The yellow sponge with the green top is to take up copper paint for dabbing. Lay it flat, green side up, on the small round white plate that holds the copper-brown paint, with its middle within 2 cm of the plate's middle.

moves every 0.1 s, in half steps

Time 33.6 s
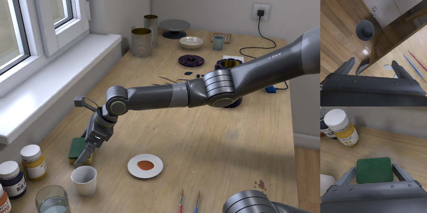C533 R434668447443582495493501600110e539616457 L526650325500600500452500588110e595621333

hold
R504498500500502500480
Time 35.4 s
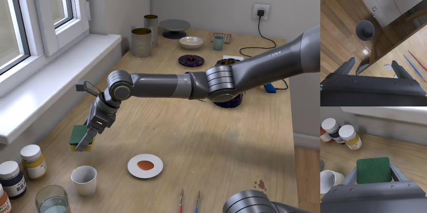C533 R437656447443582496494500600088e540616463 L526650325500600500452500588110e595621333

hold
hold
hold
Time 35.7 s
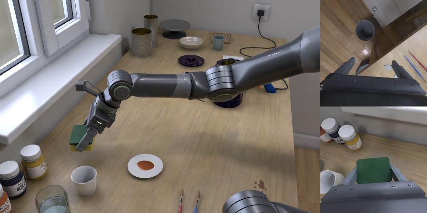C533 R436656447443582496494500600088e540616463 L526650325500600500452500588110e595621333

R523492492
R545488487
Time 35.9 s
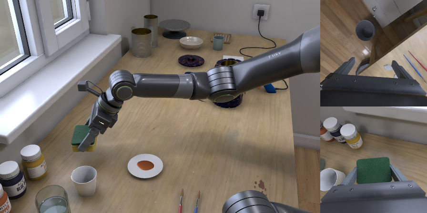C533 R439655446443582496494500600088e542617464 L526650325500600500452500588110e595621333

R566486482
R583488475
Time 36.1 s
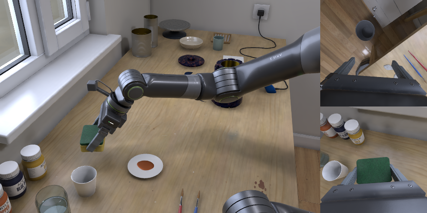C533 R447654444442582496494500600088e546620469 L526650325500600500452500588110e595621333

R595492472
R598496471
